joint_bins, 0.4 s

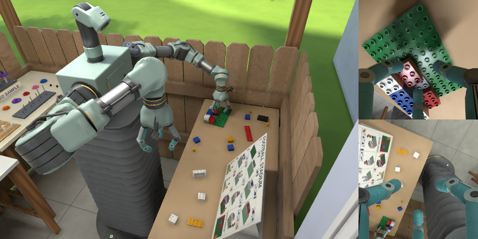R joints 128 55 -99 116 -104 125 28, 383 -269 481, 0 0 -100, -98 17 1, 60, tips 0 -38 146, 33 19 147, -33 19 146. L joints 57 63 -82 76 -122 77 -18, 457 498 52, 0 0 -100, 98 -18 0, 53, tips 0 34 147, 30 -17 147, -30 -18 147. Torso joints 483. Base. Camera 619 -758 1014, -25 73 -64, 96 29 -5

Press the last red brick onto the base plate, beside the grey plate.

128 128 128 128 128 128 128 108 128 128 128 128 128 128 128 128 128 128 128 128 128 128 128 128 66 128 124 128 124 130 128 132 131 128 128 128 128 128
